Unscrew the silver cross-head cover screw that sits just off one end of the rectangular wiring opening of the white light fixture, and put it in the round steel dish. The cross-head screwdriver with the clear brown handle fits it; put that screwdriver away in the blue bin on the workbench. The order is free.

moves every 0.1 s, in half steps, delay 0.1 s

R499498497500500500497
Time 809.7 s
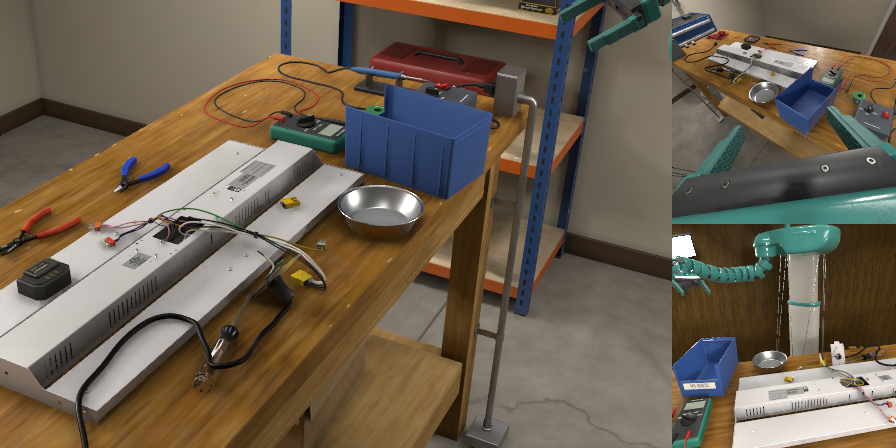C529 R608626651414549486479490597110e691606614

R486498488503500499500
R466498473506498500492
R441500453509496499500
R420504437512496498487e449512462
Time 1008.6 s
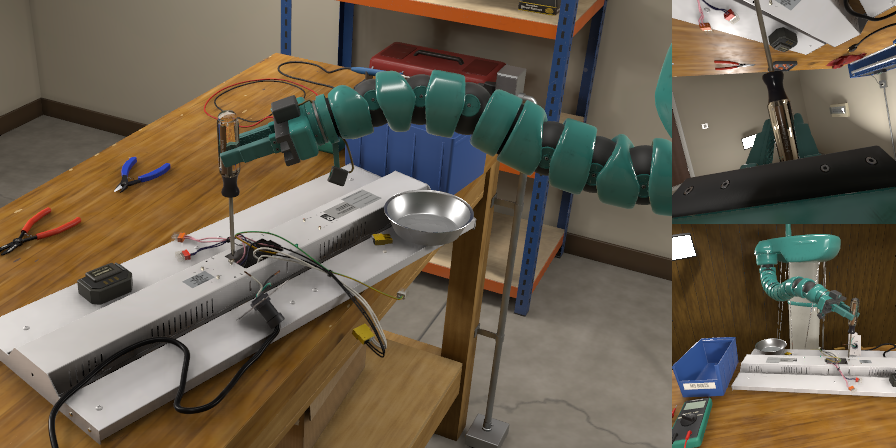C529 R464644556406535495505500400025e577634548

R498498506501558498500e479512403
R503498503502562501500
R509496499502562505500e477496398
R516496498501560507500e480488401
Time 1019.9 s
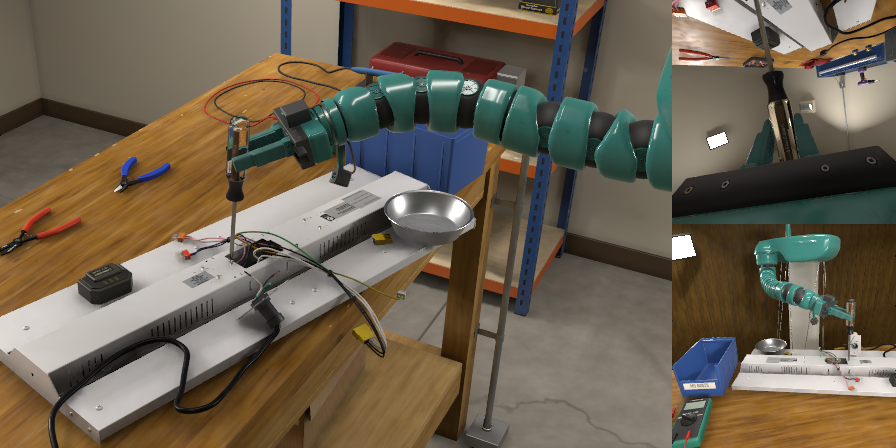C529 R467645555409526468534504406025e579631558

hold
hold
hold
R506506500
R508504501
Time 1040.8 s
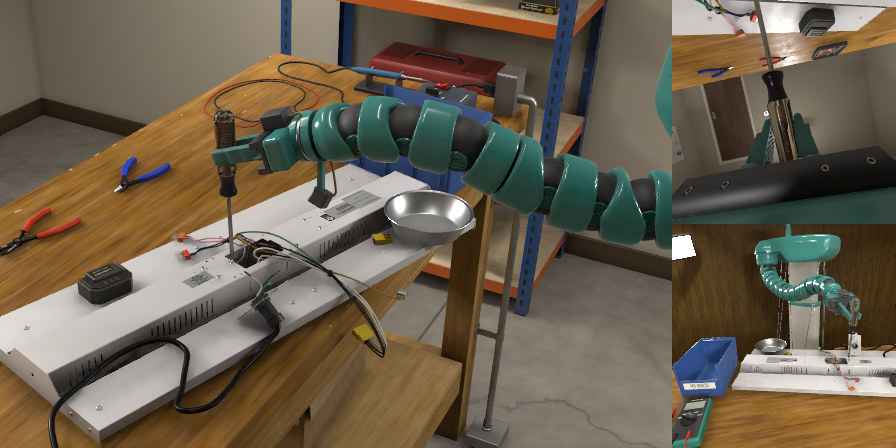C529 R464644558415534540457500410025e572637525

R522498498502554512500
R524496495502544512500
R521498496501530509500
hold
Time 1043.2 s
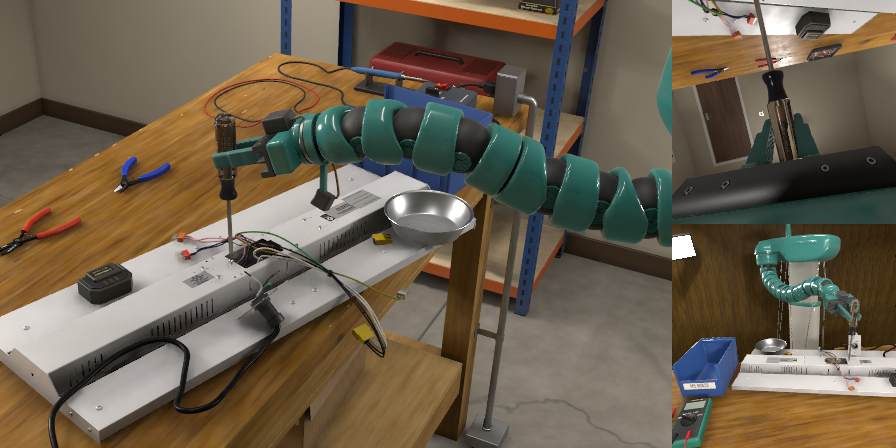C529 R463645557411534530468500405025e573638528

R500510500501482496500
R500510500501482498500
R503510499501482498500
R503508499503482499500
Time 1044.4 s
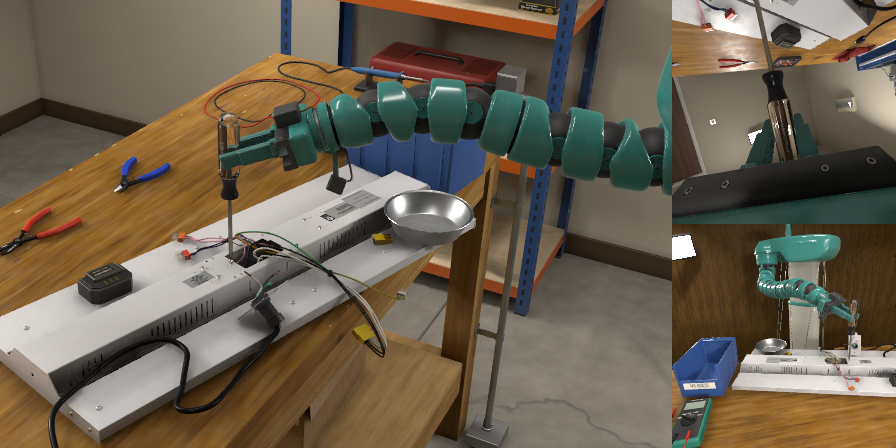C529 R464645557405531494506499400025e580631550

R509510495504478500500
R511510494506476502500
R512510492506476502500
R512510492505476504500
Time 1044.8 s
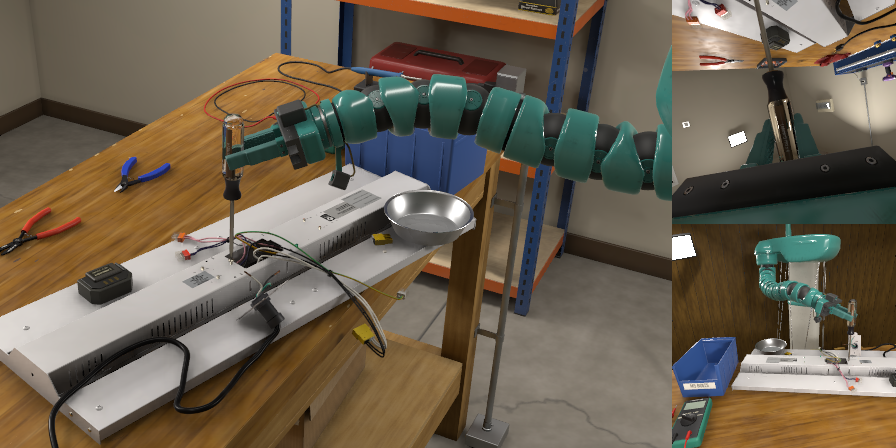C529 R466645556406528480521501402025e580634554

R511512494506478502500
R510510496506482502500
R506510496504490500500
hold
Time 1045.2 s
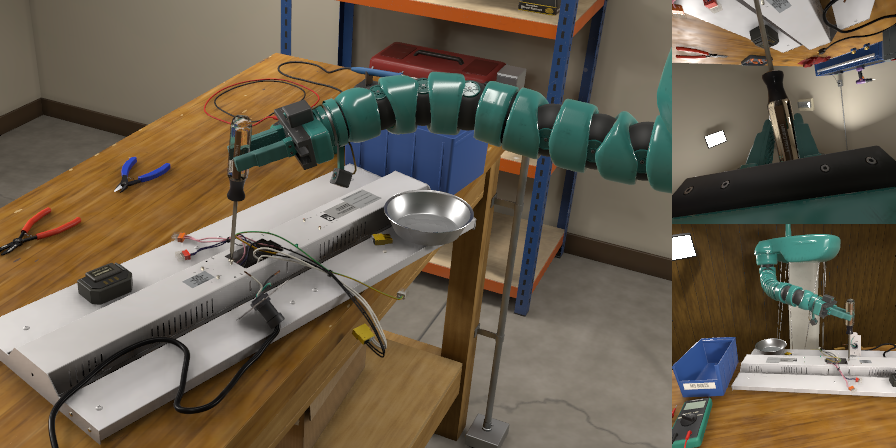C529 R468645555409524467535504406025e580632559

hold
hold
hold
R506506502
R507504503
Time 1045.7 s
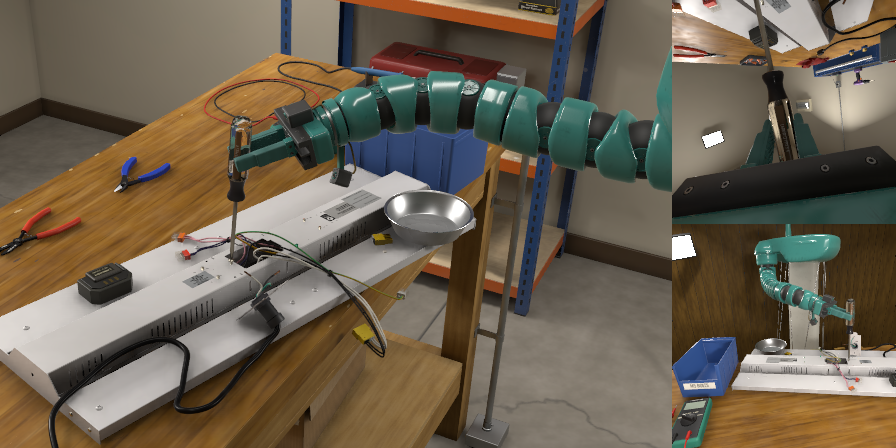C529 R468645555409524467535505407025e579631559

R507496503
R502490501501502496500
R489488500499516493500
R479492498497530490500
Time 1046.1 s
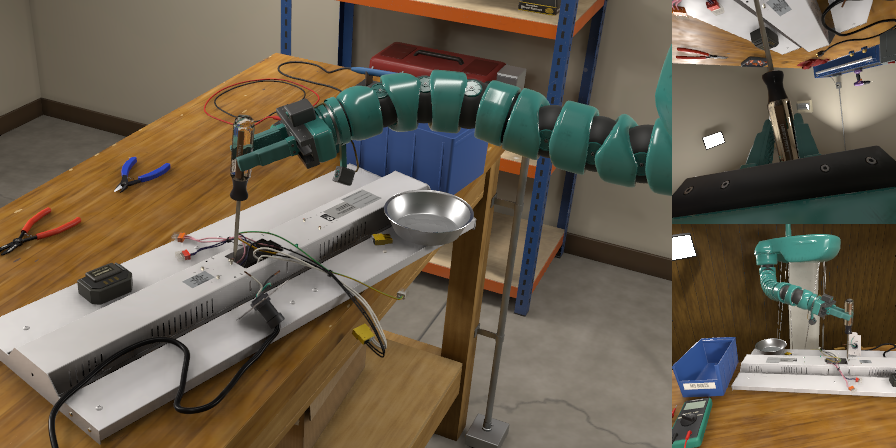C529 R469645556409526468535505406025e580632559

R479494498497542490500
R486498503497548490500
R489496506497550492500
R491498505498552495500
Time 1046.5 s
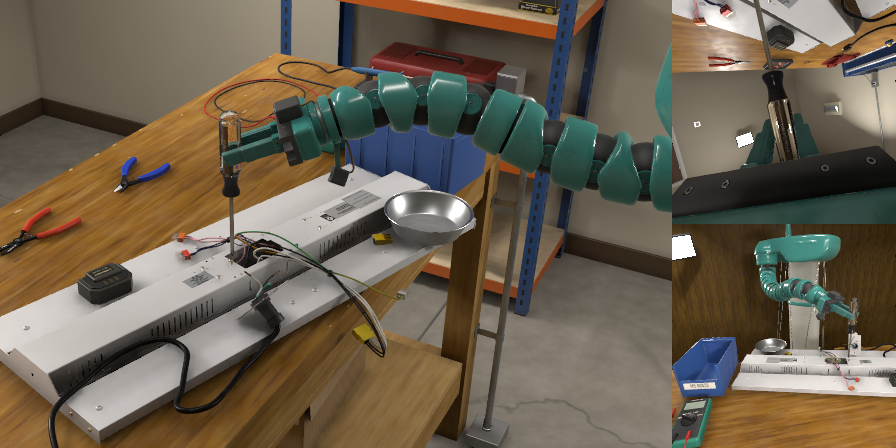C529 R464644556406533492509501400025e578635548

R498500506501556498500e478516400
R503498503502560501500e477504402
R509498504500560504500
R515498500501560509500e476492400
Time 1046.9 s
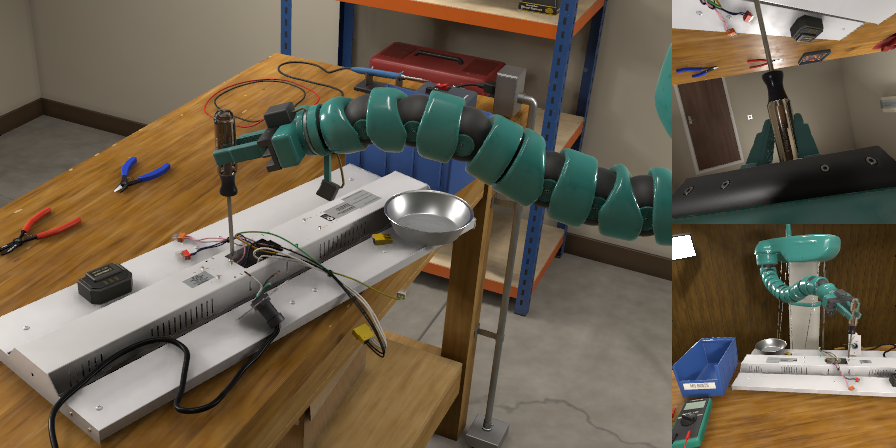C529 R463644558411535528471500404025e573637529

R520496497503560510500e478478400
R523496496504552512500e476466410
R526494495501544513500e483458430
R520498497501528509500
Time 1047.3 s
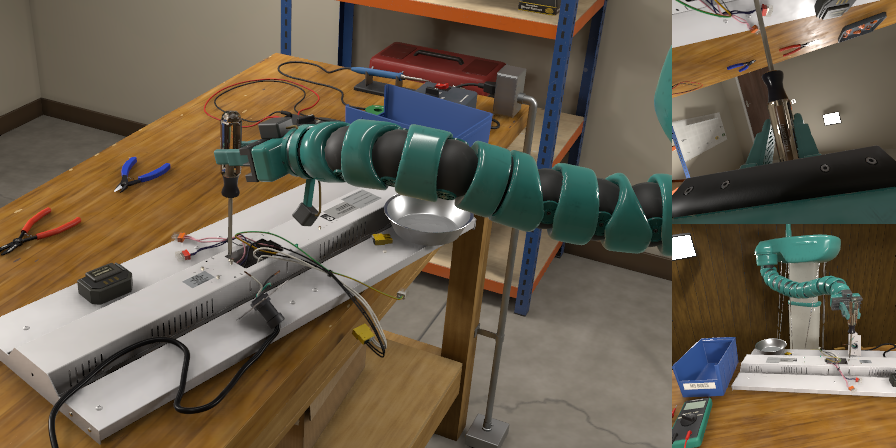C529 R466644557426529561436498423025e568634510

hold
hold
hold
R503498497
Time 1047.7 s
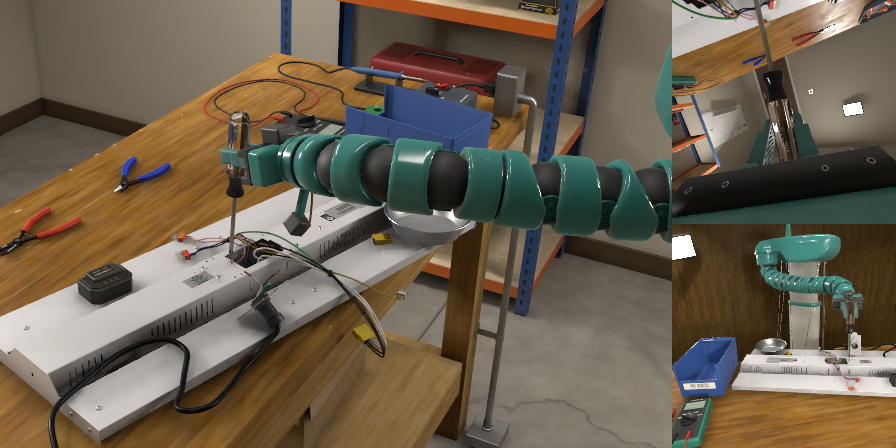C529 R468644557433526570427496432025e567629505

R503500497
R503502497
R503506499
R503512499
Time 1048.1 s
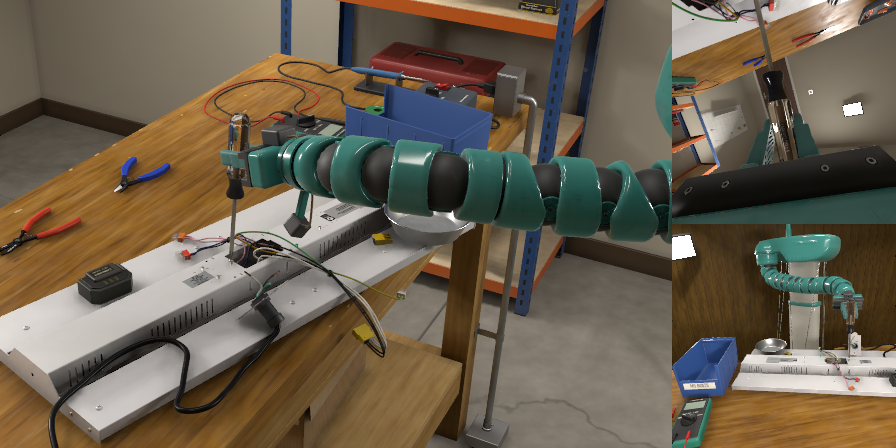C529 R468644557433526569427496431025e567630505

R503512499498498499500
R498510499499492497500
R494510500499486493500
R491510501499478491500
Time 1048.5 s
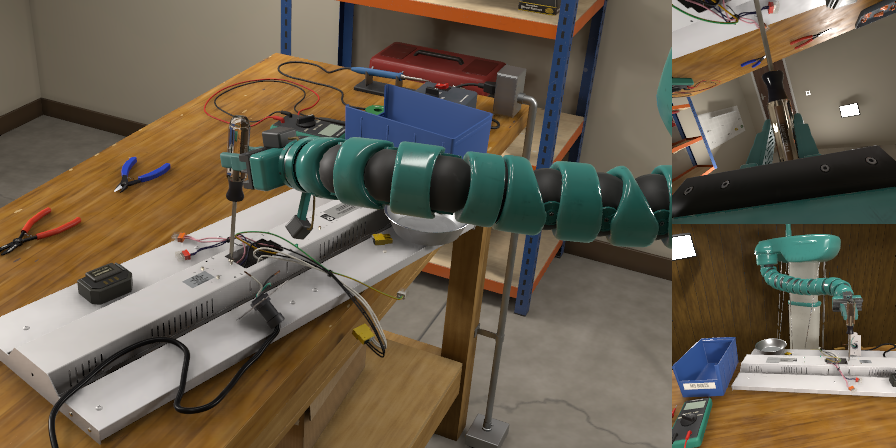C529 R468645557431526567430496429025e567632506

R488510502497474490500
R490510504499474491500
R490510503501474492500
R493510501500474494500
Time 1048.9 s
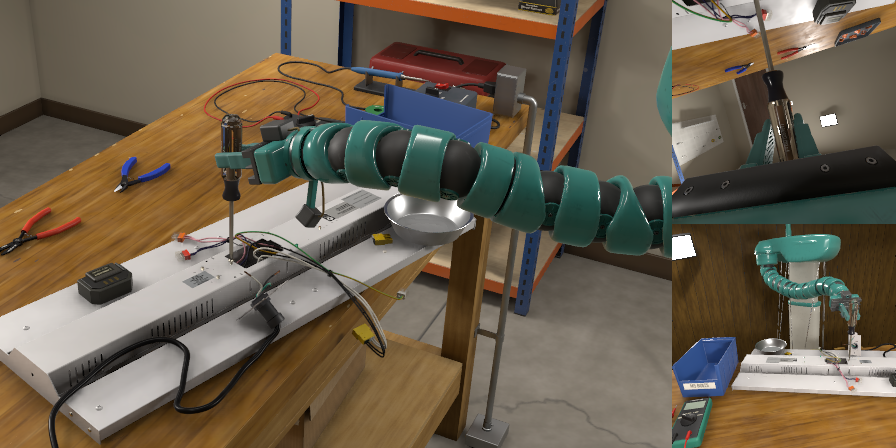C529 R465645557421531553444499417025e569636513

R492510503500474494500
R495510502500474494500e509508542
R497510503501476496500e510510541
R497510501501480496500
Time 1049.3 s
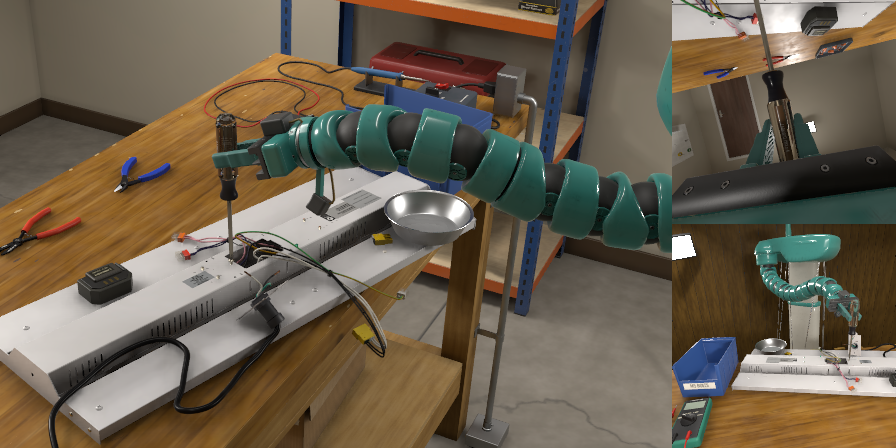C529 R464645557414534538460499408025e572638522

R499510502501480496500
R499510502501480496500
R499510502501482496500
R500510500503482497500
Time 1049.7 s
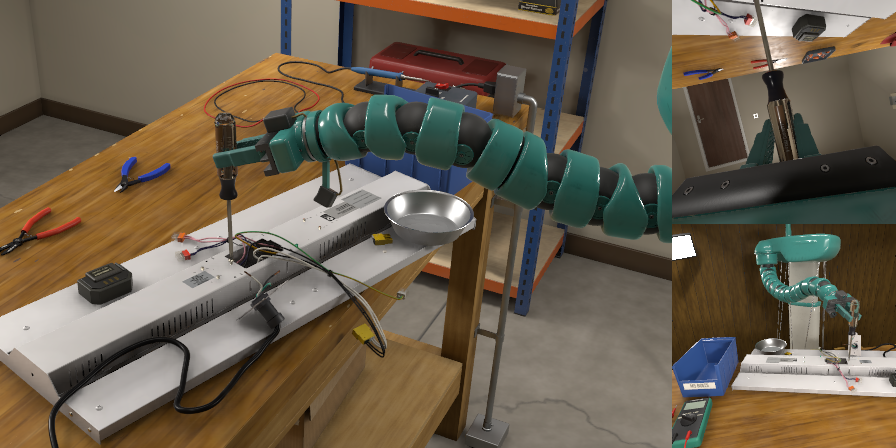C529 R463645557410535525473499404025e574638531

R501510498503482497500
R503510499501482498500
R503510499501482498500
R503510499503482499500
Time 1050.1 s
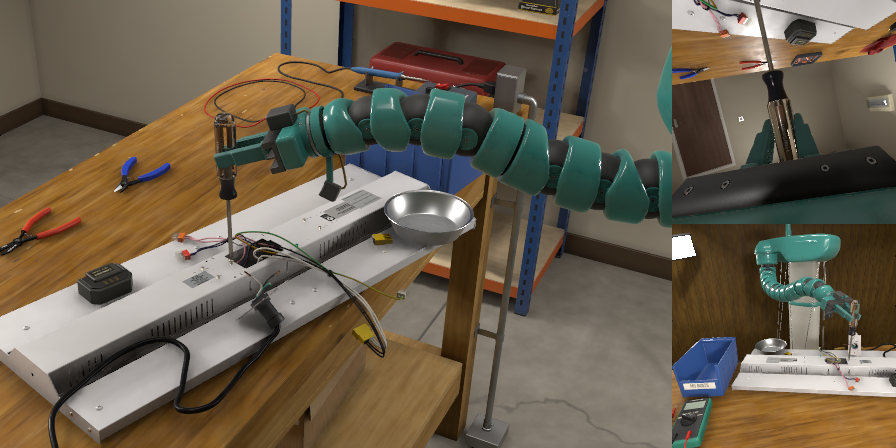C529 R463645557407534514485499401025e576636538

R503508497503482497500
R503508497503482497500
R505510498503482497500
R507510499503482499500
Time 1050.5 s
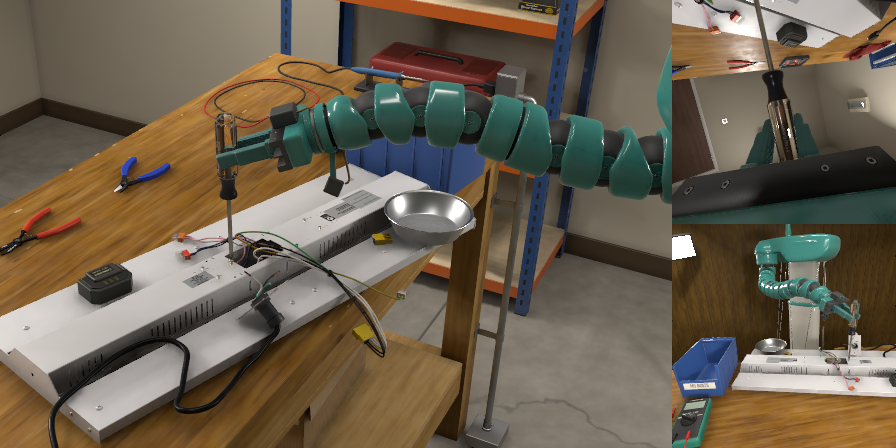C529 R463645557405532502497499400025e578632546

R507510499503482499500
R507510499503480499500
R508510497503480499500
R509510495504478500500
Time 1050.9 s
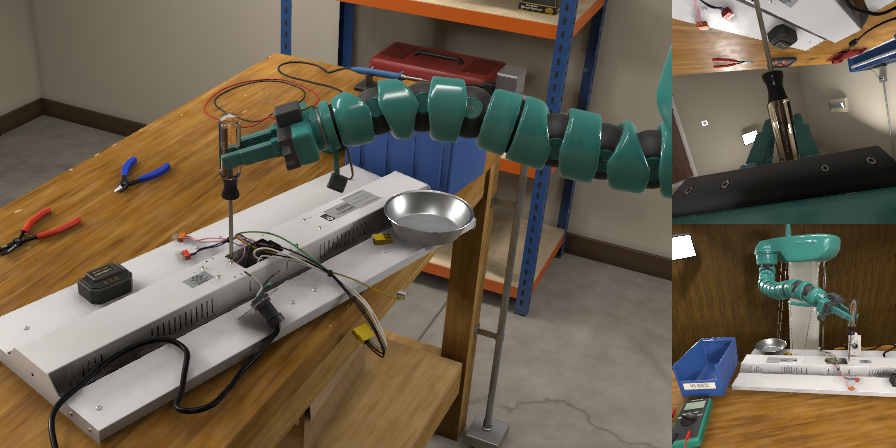C529 R465645557405530489511499401025e580632551

R510510491506476500500
R512510492506474502500
R514512493506476502500
R513512494506480502500
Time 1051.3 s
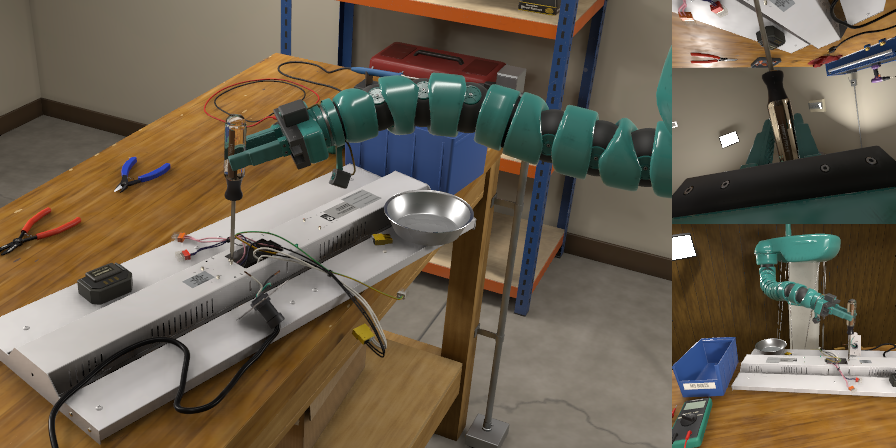C529 R467645556407526474527502404025e580633556

R509510495506484500500
hold
hold
R500508500501500496500
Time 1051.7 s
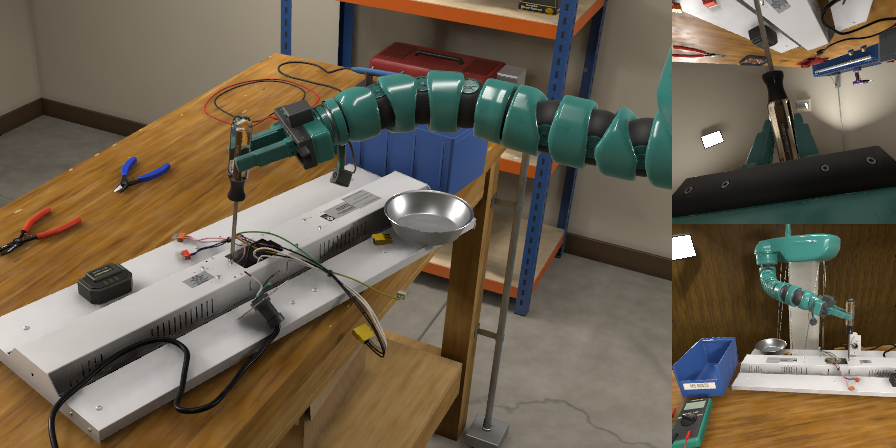C529 R468645555409524467536505407025e579631559

hold
hold
R504506500
R508504501
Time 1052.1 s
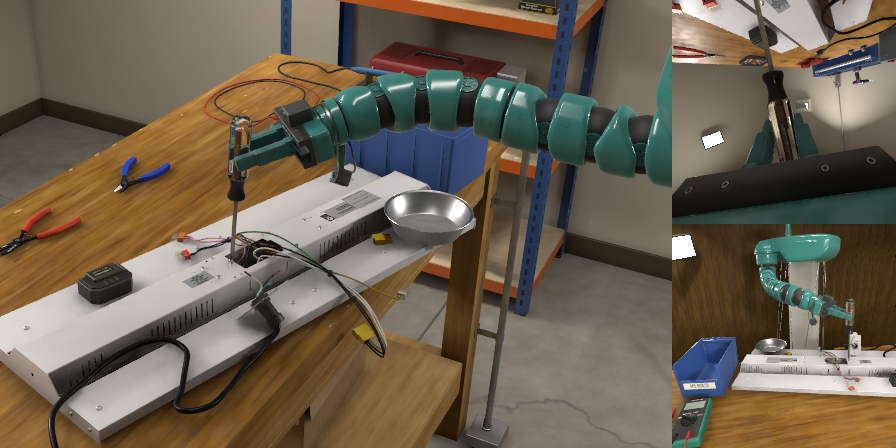C529 R468645555409525466536504407025e579630559

R508496501
R504490501501502496500
R489488500499516491500
R479492498497532490500
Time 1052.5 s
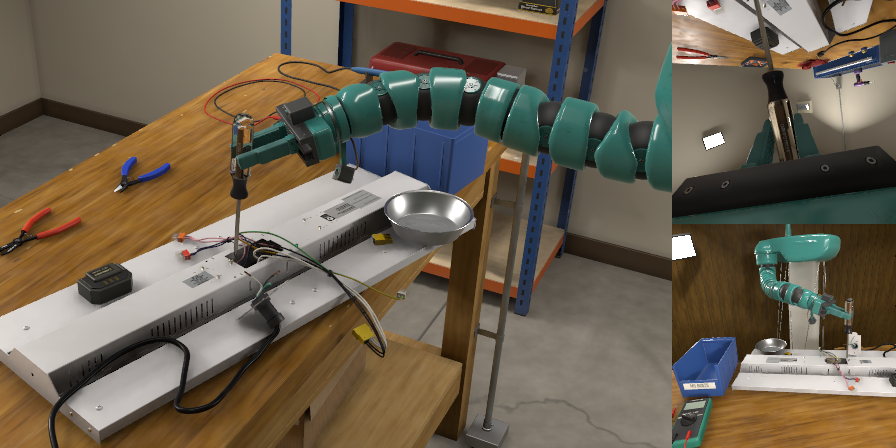C529 R468644556409527468534504406025e580631560

R479494498497542490500
R484496502497546492500
R488496504498548495500
R492500503498550495500
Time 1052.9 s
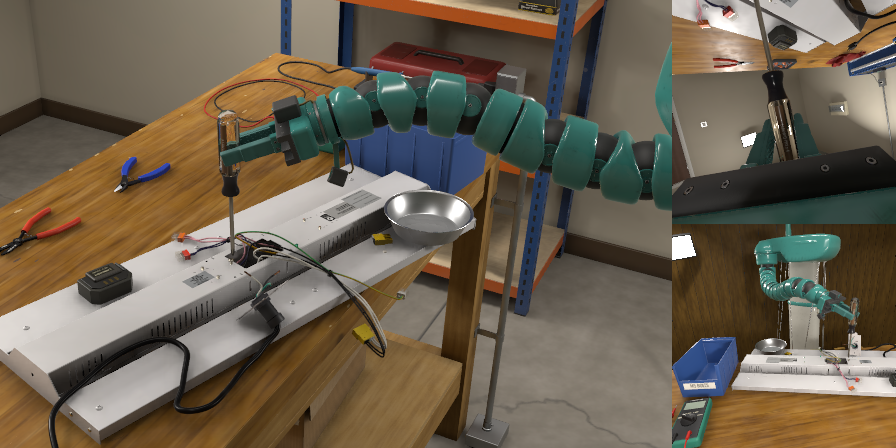C529 R464644556406533495506500400025e578634549

R498496506499556497500
R502498505501560498500e476506393
R508496501503560503500
R515496500503560508500e480494401
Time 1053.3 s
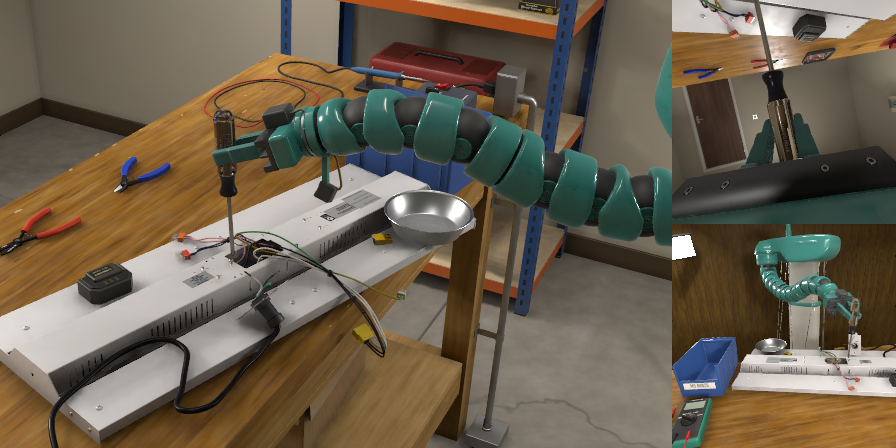C529 R463644558412536531467500406025e573637530

R522494498504560512500e476484404
R525494497501554513500
R526494495501546513500
R521498496501530509500
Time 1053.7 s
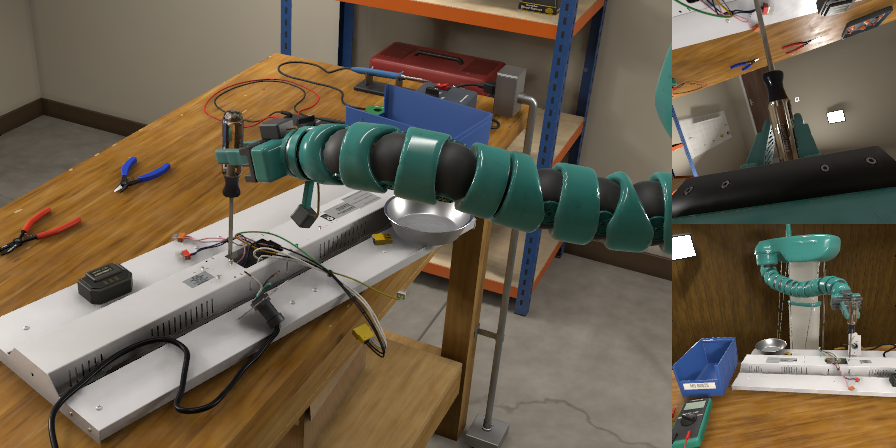C529 R466644557428528563434497425025e568634510

hold
hold
R502498501
R503498499
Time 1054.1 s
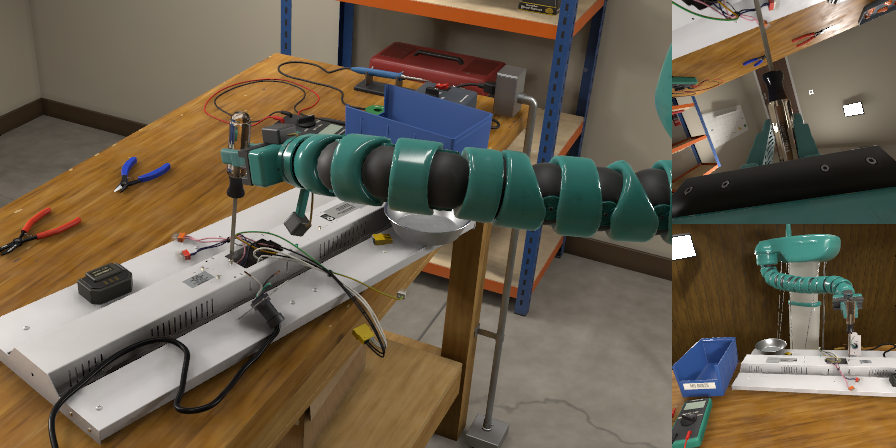C529 R468644557433526570427495432025e567629505

hold
R503502499
R503506499
R503510499
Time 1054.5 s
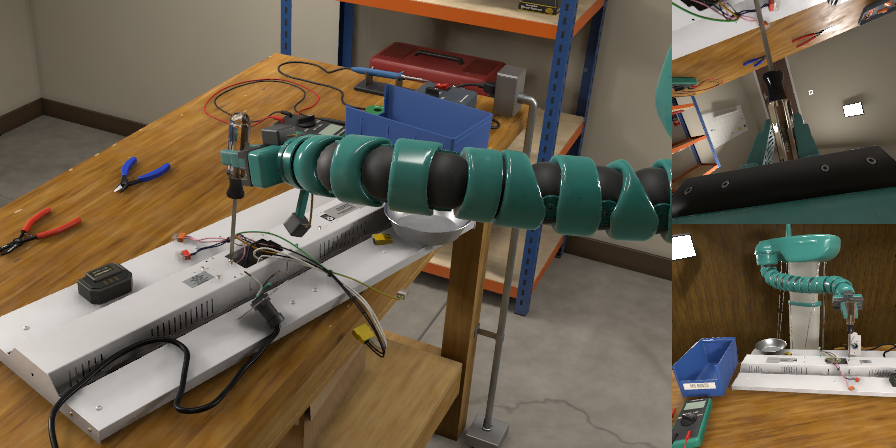C529 R468644557433526570427496432025e567629505

R501512498500498500500
R498510499501494498500
R496510500500486496500
R490510503499478493500
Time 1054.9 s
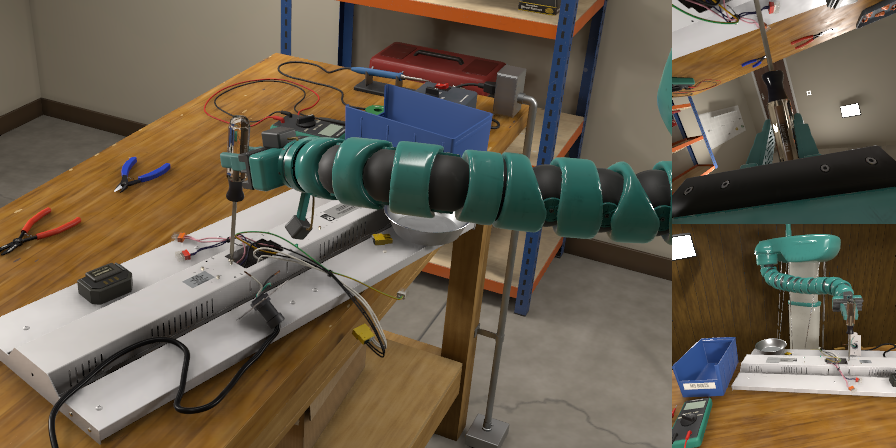C529 R468645557431526567429496429025e567630505

R490510504499474491500
R488510502501474492500
R490510503501474492500
R492510503501474492500
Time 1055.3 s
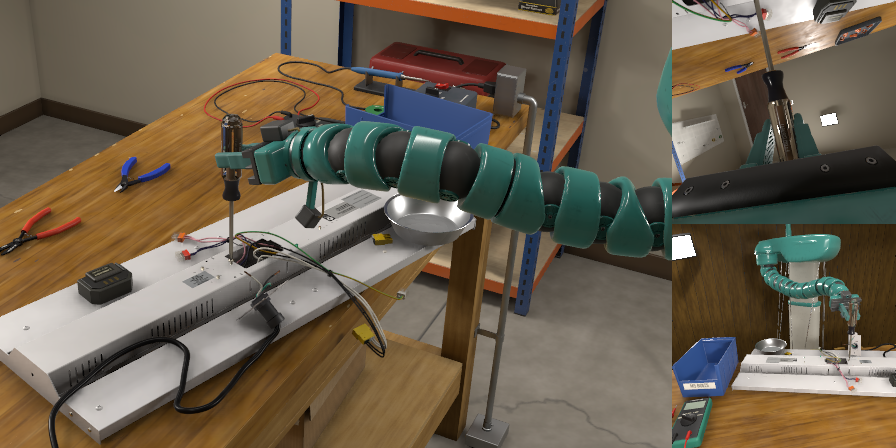C529 R465645557421531554443498418025e569636512

R492510503500474494500
R495510502502474494500
R496510500501476496500
R497510501501478496500
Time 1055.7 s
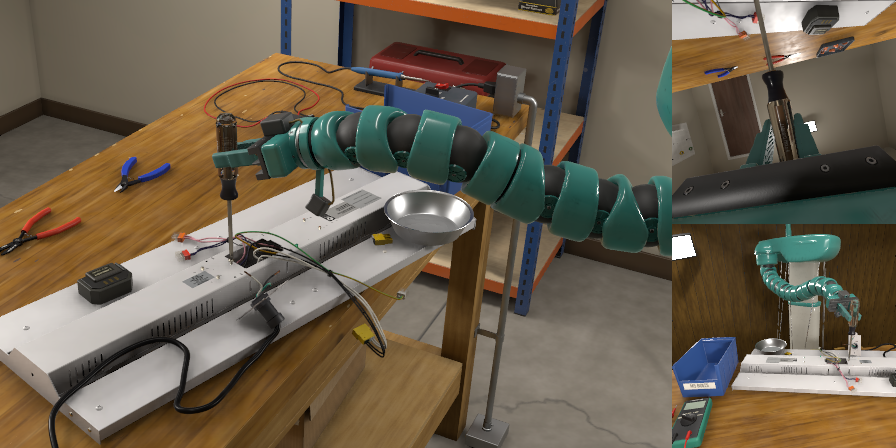C529 R464645557414534538459500409025e571638522

R497510501501480496500
R499510502501480496500
R500510500501482498500
R500510500501482498500
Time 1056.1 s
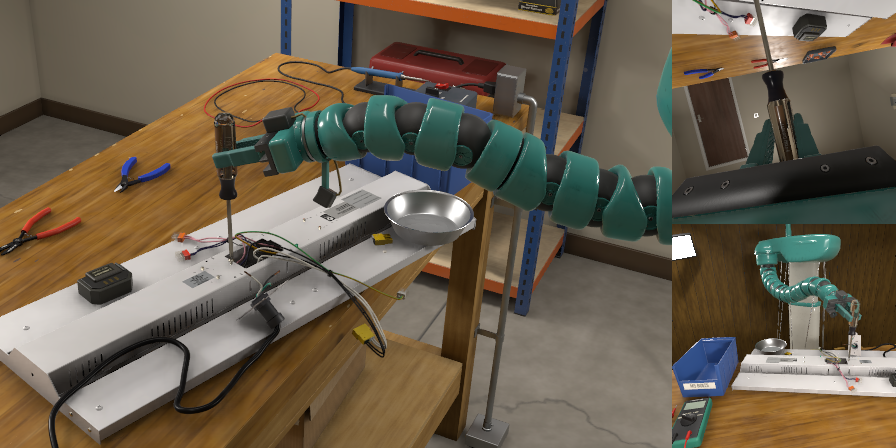C529 R463645558410534526472499404025e574638530

R501510498501482498500
R501510498503482499500
R501510496503482499500e513482542
R503510497503482499500e514476545
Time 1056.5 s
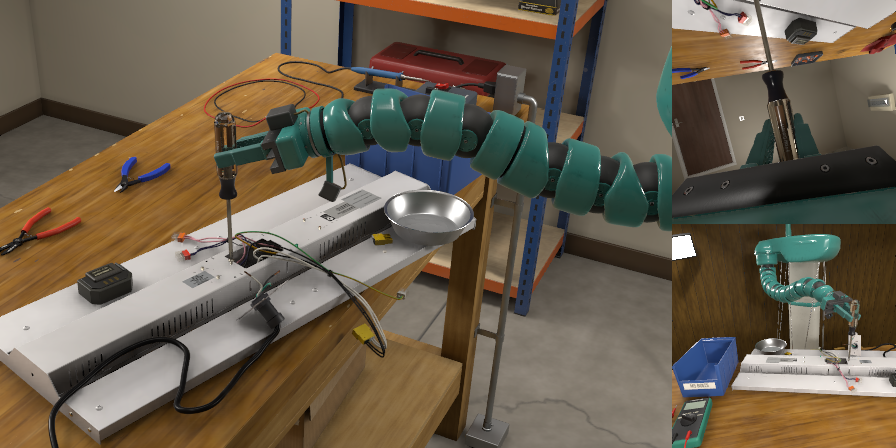C529 R463645557407533514484499401025e576637537

R503508497501482496500e511472543
R503508497501480496500e509470542
R506510496501480496500e511472537
R508510497503482499500e508482533
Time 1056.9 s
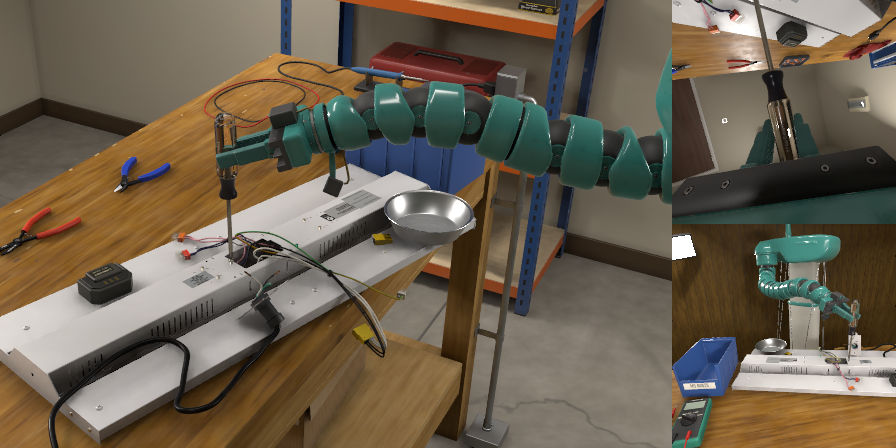C529 R463645557405532502498499400025e578633546

R508510497503482499500e505498526
R508510497503482499500
R507510494503480497500
R507510494504478500500
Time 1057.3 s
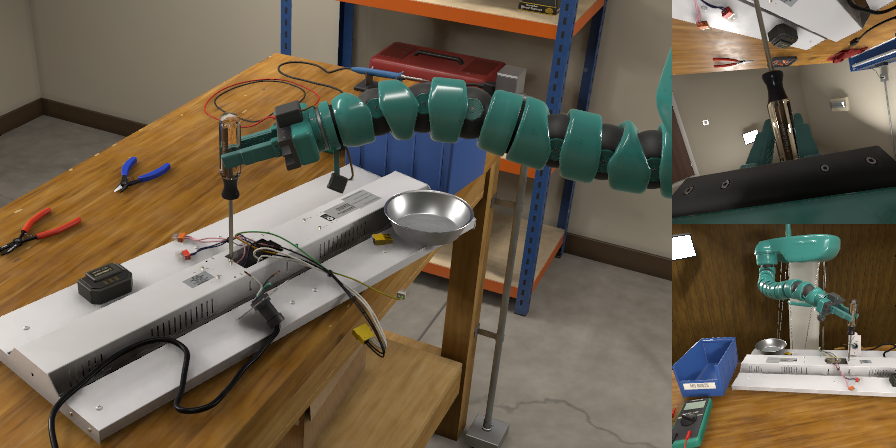C529 R465645557405530490510500401025e580633551

R509510493506476502500
R512510492505474504500
R514512493506474502500
R512512492506478502500
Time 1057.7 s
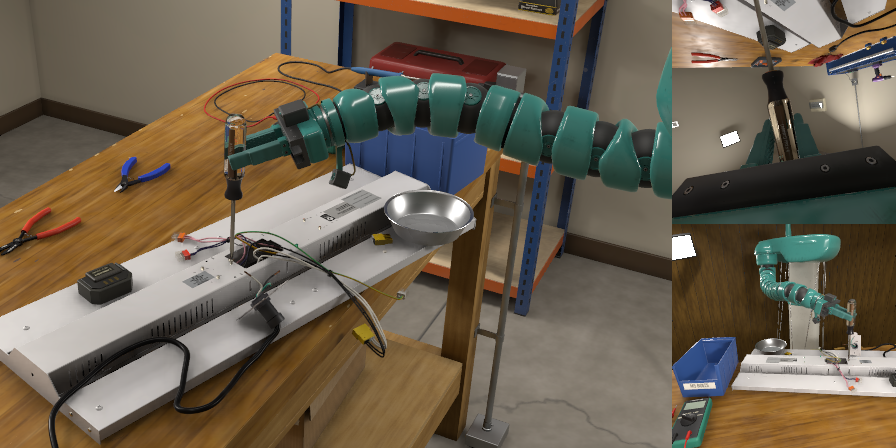C529 R467645556407526474527502404025e580633556

R509510495506486502500
R504510495504492500500
hold
hold
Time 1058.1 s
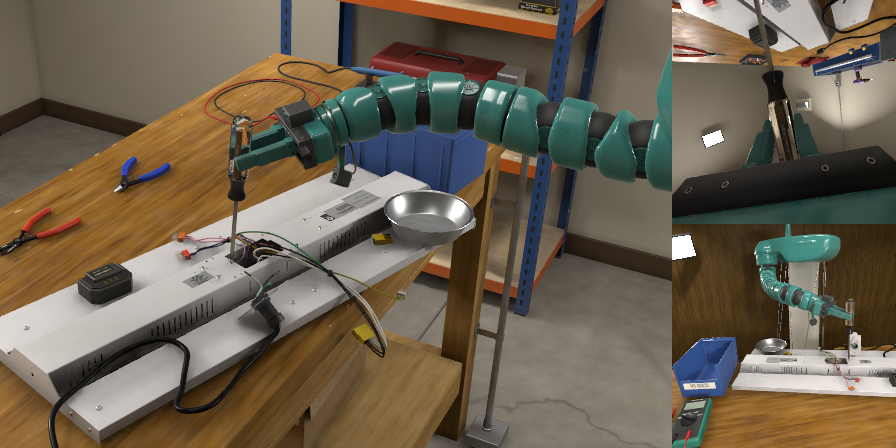C529 R468645555409524467535505407025e580631559

R504506500
R508504501
R506496500
R502490501502502494500
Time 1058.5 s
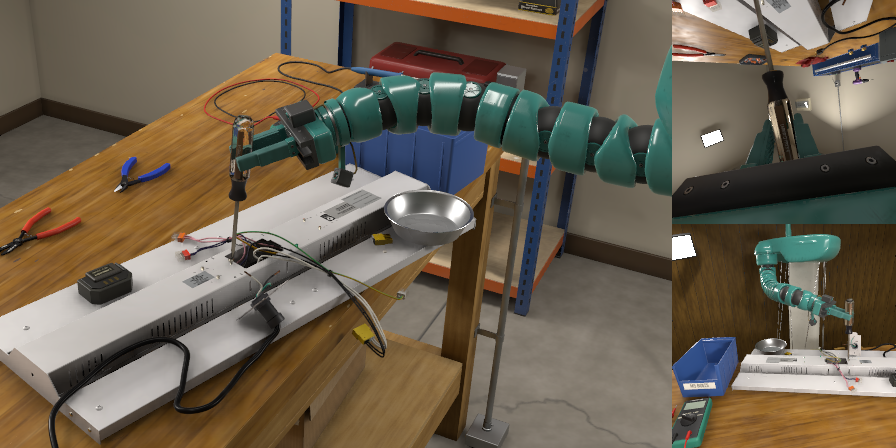C529 R469645555409524467536505407025e580633559

R489488500499516491500
R478492500496532490500
R479494498496542490500
R486496503497546492500
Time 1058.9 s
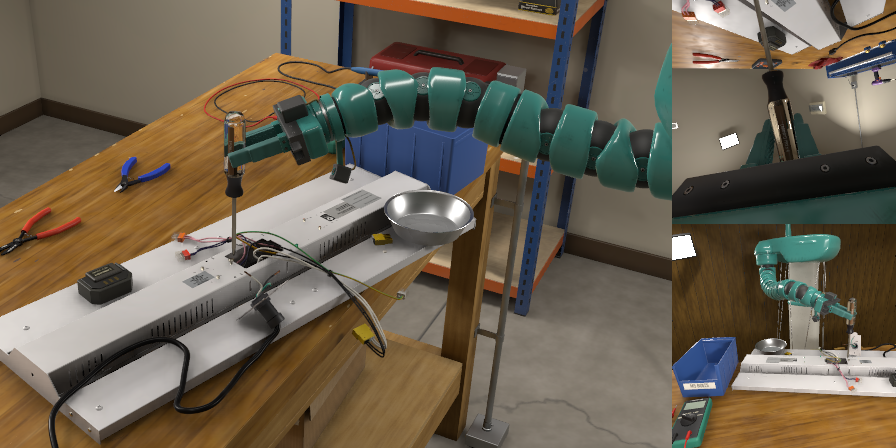C529 R466644556407530480522502402025e579632556

R488496504498548495500
R491500505500552496500
R497498503501556498500e479514403
R501498503500560500500
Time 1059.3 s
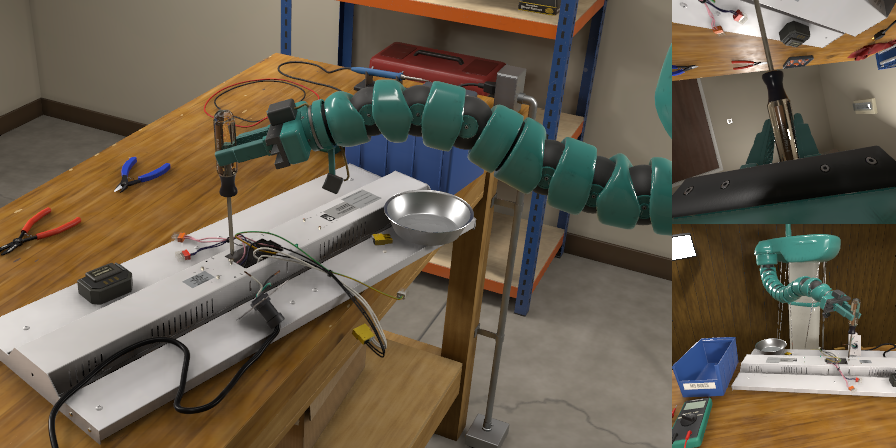C529 R463644557407535512487500401025e575637539

R508498501501560503500e477494398
R515496500501560507500e479490403
R520494497502558512500e479480403
R525496497502552512500e478468409
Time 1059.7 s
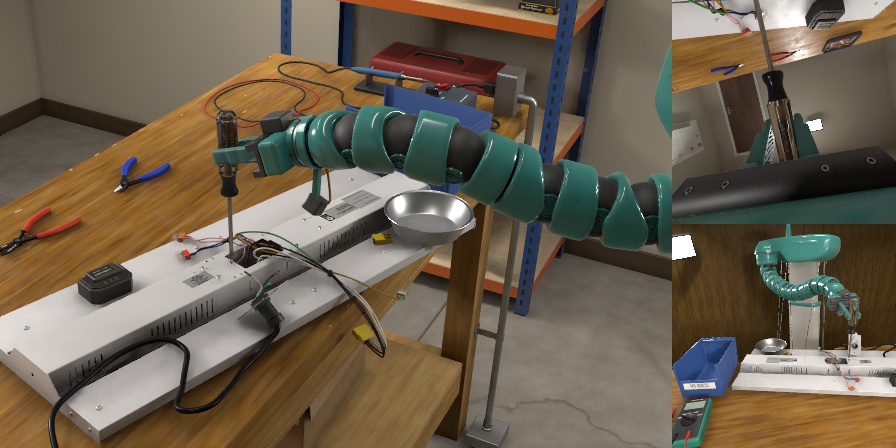C529 R464644558419532549448499415025e571637520

R526494495501546513500e479456429
R521498496501530509500
hold
R505500498
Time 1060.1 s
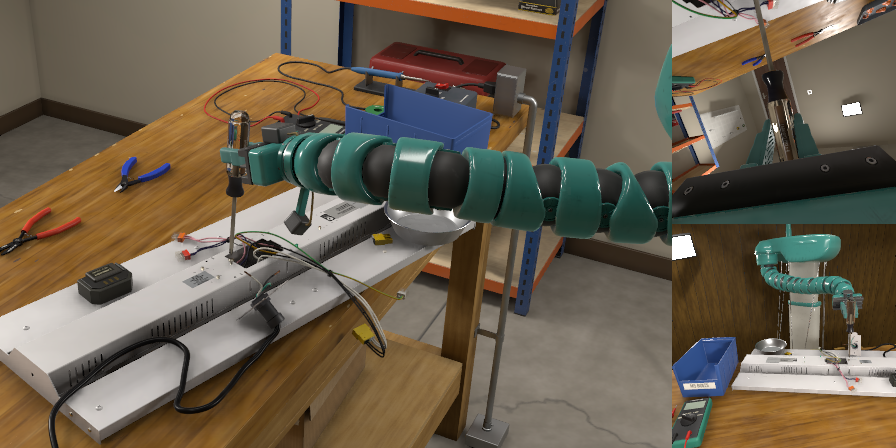C529 R468643557433526569427495431025e567630506

hold
R503500499502500501500
R503498499
hold
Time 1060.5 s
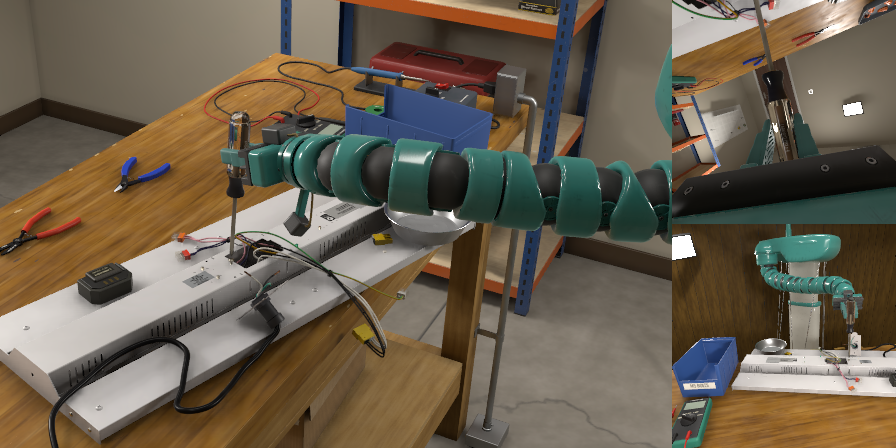C529 R468644557433526570427496431025e567630505

R503498497
R503502497
R503506497
R503510499
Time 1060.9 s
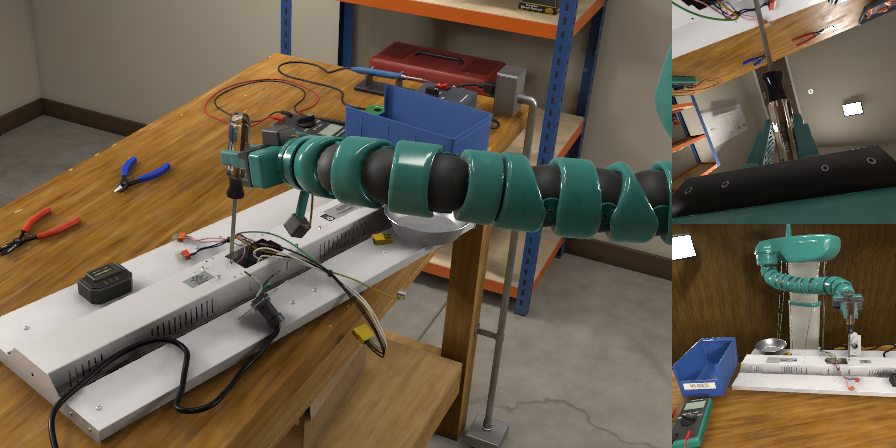C529 R468644557433526570427496431025e567630505

R501512498
R498510499499494497500
R493510501498486495500
R490510503499478493500
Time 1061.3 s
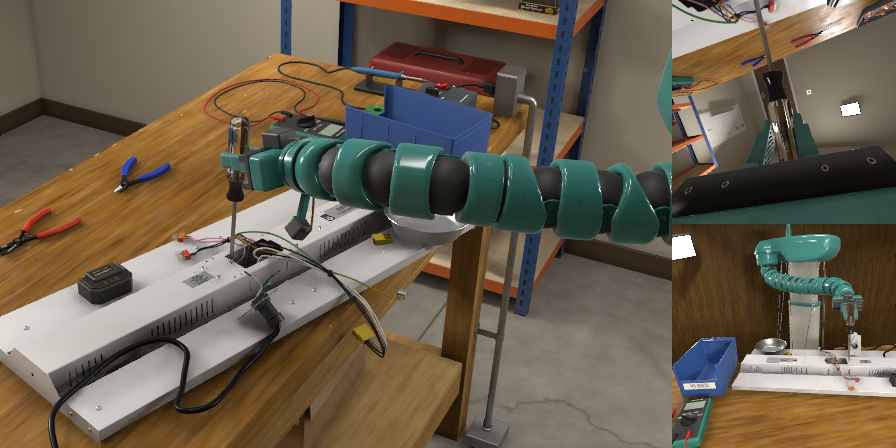C529 R468645557431526568429496429025e567631505

R488510502499474491500
R490510504499472491500
R490510503501474492500
R492510503500474494500
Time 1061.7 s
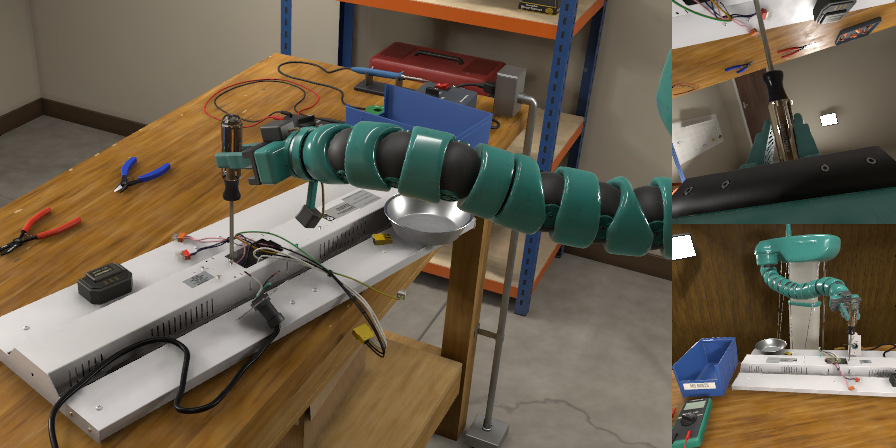C529 R465645557421531553443499418025e569636513

R492510503500474494500
R494510504501474496500
R496510500501476496500
R497510501501478496500e507508535
